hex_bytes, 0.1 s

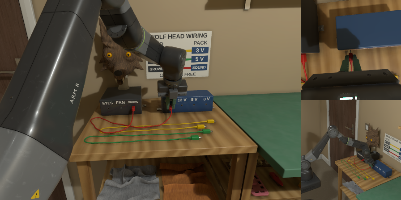R 76 300 740, -1 93 37, 100 0 4, 12. Camera 347, -1 34 94, 100 3 0

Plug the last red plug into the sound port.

8197FF808800800800FFF
